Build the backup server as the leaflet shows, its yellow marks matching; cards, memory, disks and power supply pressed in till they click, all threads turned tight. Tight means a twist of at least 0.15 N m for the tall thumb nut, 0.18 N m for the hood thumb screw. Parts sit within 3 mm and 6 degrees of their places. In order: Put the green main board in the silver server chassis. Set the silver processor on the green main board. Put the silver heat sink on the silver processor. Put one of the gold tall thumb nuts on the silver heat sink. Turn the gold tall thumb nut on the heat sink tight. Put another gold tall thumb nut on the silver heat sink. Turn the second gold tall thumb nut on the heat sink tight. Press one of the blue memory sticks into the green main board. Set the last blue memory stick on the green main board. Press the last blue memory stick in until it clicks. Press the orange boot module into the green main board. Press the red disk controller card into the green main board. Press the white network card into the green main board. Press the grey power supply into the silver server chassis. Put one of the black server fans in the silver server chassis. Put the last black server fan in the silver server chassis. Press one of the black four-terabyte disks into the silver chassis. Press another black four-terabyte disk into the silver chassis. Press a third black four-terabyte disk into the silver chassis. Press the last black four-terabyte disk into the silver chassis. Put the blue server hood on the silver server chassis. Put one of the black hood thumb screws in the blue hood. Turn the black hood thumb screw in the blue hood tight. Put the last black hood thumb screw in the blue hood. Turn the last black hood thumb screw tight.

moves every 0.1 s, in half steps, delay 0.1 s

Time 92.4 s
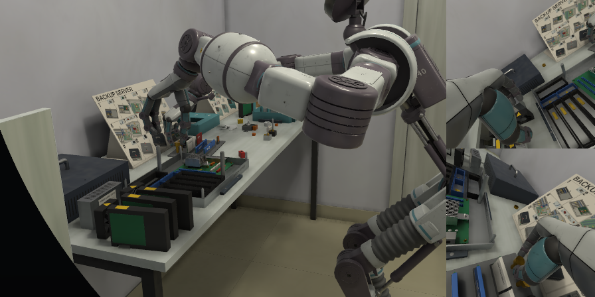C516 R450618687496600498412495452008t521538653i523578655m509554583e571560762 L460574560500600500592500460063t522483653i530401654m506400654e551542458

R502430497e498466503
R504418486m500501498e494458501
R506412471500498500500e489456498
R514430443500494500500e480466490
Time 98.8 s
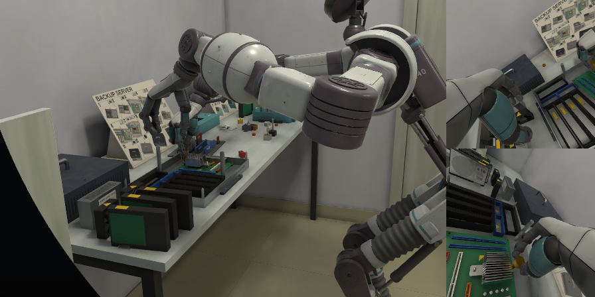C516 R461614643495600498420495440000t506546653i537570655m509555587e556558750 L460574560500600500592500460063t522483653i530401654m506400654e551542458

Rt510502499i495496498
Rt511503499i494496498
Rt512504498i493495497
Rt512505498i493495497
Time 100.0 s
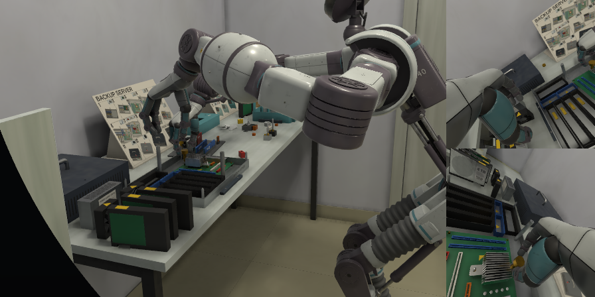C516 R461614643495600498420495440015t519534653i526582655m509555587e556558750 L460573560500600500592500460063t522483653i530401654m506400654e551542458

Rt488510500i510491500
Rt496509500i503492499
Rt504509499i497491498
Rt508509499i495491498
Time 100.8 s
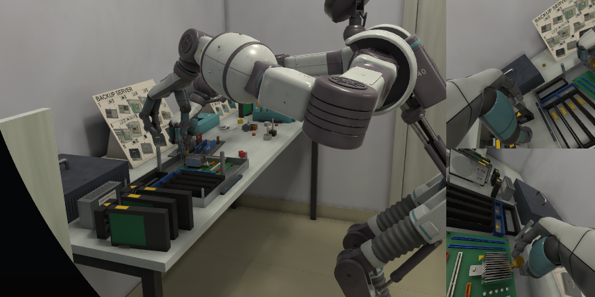C516 R461614643495600498420495440000t507546653i538571655m509555587e556558750 L460573560500600500592500460063t522483653i530401654m506400654e551542458

Rt510502499i493496498
Rt511503498i493496497
Rt511505498i493495497
Rt511506498i494494497
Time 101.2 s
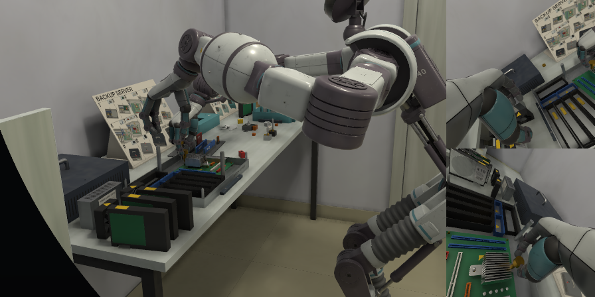C516 R461614643495600498420495440005t512540653i531576655m509555587e556558750 L460574560500600500592500460063t522483653i530401654m506400654e551542458

Rt510507498i496493498
Rt504499500i497501500
Rt502496500i499504500
Rt501495500i501504500
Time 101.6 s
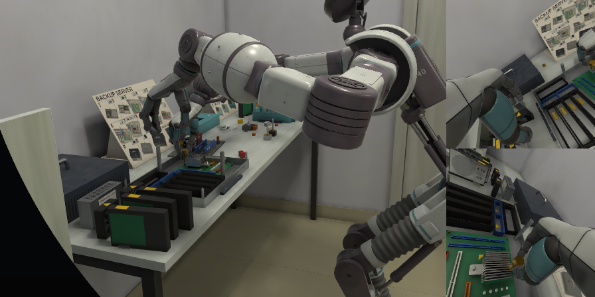C516 R461614643495600498420495440009t520538653i523578655m509555587e557558750 L460573560500600500592500460063t522483653i530401654m506400654e551542458

Rt497497500i505503500
Rt490501500i511499500
Rt484507500i514494500
Rt485509500i513491500
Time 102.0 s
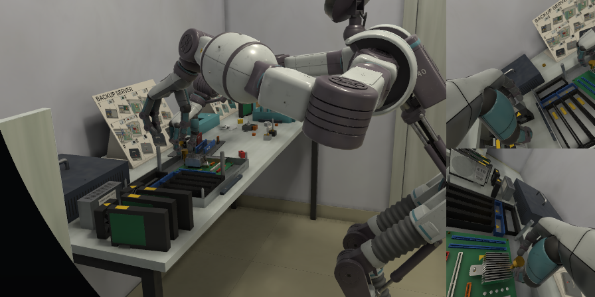C516 R461614643495600498420495440015t517534653i529581655m509555587e556558750 L460573560500600500592500460063t522483653i530401654m506400654e551542458

Rt493509500i506491500
Rt501509500i499491499
Rt508510499i495491498
Rt509506500i495494498
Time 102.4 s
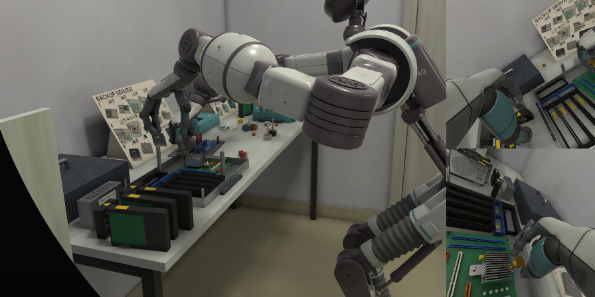C516 R461614643495600498420495440000t504544653i540571655m509555587e556558750 L460573560500600500592500460063t522483653i530401654m506400654e551542458

hold
Rt508503499i496496498
Rt509503499i495496498
Rt510502499i494496498
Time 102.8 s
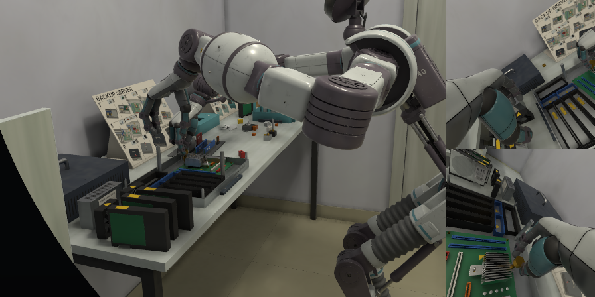C516 R461614643495600498420495440000t507545653i537572655m509555587e556558750 L460573560500600500592500460063t522483653i530401654m506400654e551542458

Rt510503499i493496498
Rt511504498i493495497
Rt511505498i493494497
Rt511506498i495493498
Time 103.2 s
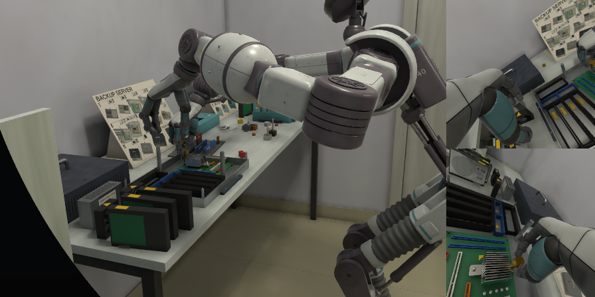C516 R461614643495600498420495440006t513540653i530576655m509555587e556558750 L460574560500600500592500460063t522483653i530401654m506400654e551542458

Rt506499500i496501500
Rt504497500i499503500
Rt502496500i500505500
R501500498t499497500i502503500
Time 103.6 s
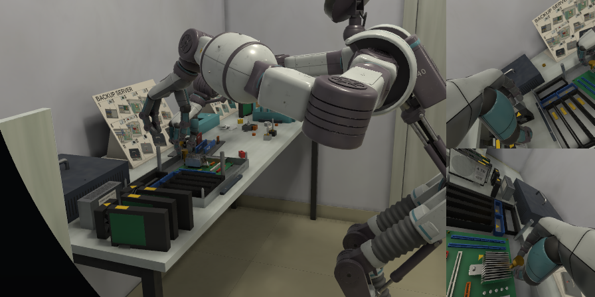C516 R461614643495600498420495440011t520536653i524579655m509555587e557558750 L460573560500600500592500460063t522483653i530401654m506400654e551542458

Rt492500500i508501500
Rt485504500i513495500
Rt484509500i514492500
Rt490509500i509491500
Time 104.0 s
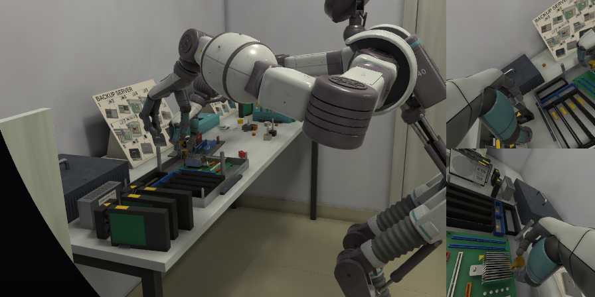C516 R461614643495600498420495440013t513535653i532581655m509555587e556558750 L460573560500600500592500460063t522483653i530401654m506400654e551542458

Rt498509500i502492499
Rt506509499i497491498
Rt508509499i495491498
Rt508504500i496494499
